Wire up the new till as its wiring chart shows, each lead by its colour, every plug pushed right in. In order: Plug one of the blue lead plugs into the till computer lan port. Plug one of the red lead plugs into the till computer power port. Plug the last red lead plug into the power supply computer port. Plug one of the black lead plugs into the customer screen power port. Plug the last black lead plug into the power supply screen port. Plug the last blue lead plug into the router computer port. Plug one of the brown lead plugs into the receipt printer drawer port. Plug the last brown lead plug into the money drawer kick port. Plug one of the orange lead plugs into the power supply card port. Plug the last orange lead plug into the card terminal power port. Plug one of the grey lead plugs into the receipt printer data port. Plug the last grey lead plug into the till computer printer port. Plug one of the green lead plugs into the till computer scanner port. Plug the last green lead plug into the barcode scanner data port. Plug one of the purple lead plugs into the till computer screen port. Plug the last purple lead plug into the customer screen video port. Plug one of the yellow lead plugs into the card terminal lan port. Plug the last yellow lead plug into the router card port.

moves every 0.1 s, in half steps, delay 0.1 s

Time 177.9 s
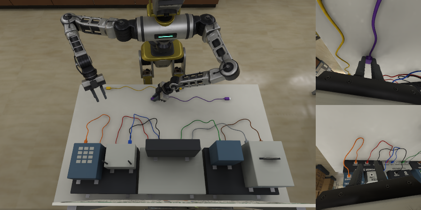C563 R422723371525580446591501543033e378677466 L490762394443582498503500400017e585683391

L516420470500468500500
L526402459500450500500e539458516
L541392470500438500500e543454521
L549398481500434500500e541458522
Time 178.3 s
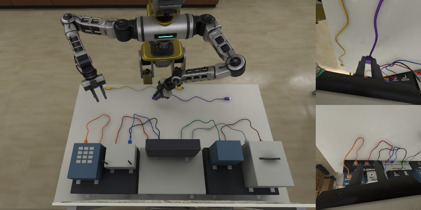C563 R422723371525580446590501543033e378677466 L494746388445582485526500403017e591675393

L548438457500432500500e523478512
L541484422500432500500e502500501
L534520393500434500500e487524491
L528540379500436500500e473532483
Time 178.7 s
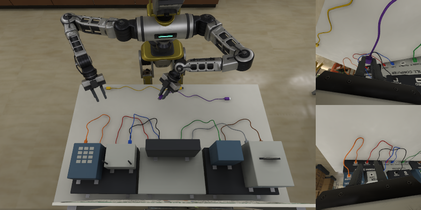C563 R422722371525580446590501543033e378677466 L503732380456582463565500424017e596670396

L526548374500436500500e461534479
L528550375498436499500e453536477
L527550376498438499500e445538480
L526552378498444499500e441538482
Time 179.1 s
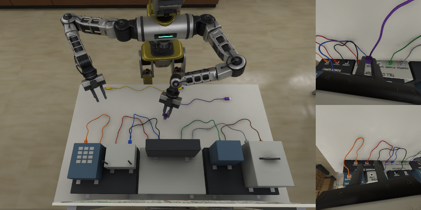C563 R422723371525580446591501542033e378677466 L510742351482582446595500468017e588677392

L520554386500460500500e439542486
L512556400500478500500e446540492
L505546423
L500532448497500501500
